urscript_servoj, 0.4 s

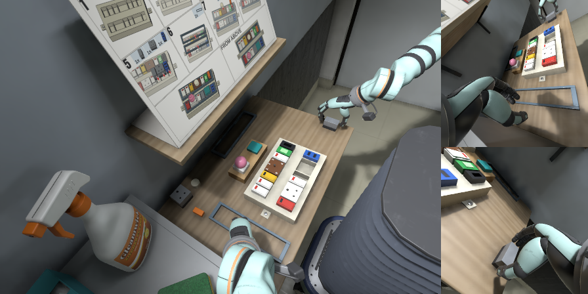R joints 18 58 -57 127 28 -84 102, 343 -219 36, 0 -1 -100, 100 -3 0, 54, tips 13 6 104, 17 73 105, 4 73 105. L joints 54 92 -86 123 68 -21 19, 372 295 122, 0 0 -100, -71 70 0, 27, tips 13 -20 104, 18 -59 106, 3 -60 106. Torso joints 291. Base. Camera 269 408 671, 43 -44 -79, -82 -56 -14
servoj([0.3177, 1.0138, -1.0009, 2.2233, 0.4860, -1.4594, 1.7745]) # right
rq_move(83) # right
set_thumb([0.013, 0.006, 0.104]) # right
set_index([0.017, 0.073, 0.105]) # right
set_middle([0.004, 0.073, 0.105]) # right
servoj([0.9502, 1.5994, -1.4979, 2.1476, 1.1869, -0.3589, 0.3251]) # left
rq_move(169) # left
set_thumb([0.013, -0.020, 0.104]) # left
set_index([0.018, -0.059, 0.106]) # left
set_middle([0.003, -0.060, 0.106]) # left
set_torso([0.291])
set_base([0.000, 0.000, 0.0000])

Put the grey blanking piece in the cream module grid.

rq_move(120) # right
set_thumb([0.013, 0.012, 0.104]) # right
set_index([0.017, 0.068, 0.105]) # right
set_middle([0.004, 0.068, 0.105]) # right
servoj([0.9498, 1.5998, -1.4976, 2.1482, 1.1860, -0.3589, 0.3255]) # left
set_index([0.017, -0.060, 0.106]) # left
